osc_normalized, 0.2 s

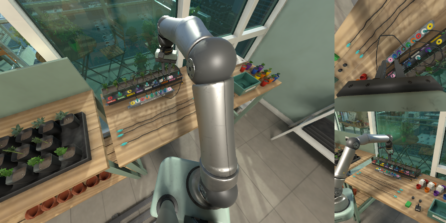R 555 280 249, -1 0 -100, -3 100 0, 23. Base. Head 11 56. Camera 2 164 666, 55 11 -83, 20 -98 0

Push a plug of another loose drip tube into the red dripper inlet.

[-0.017, 0.006, -0.003, -0.001, 0.007, -0.007, 0.59, 0.000, 0.000, 0.000, 0.000, 0.000]
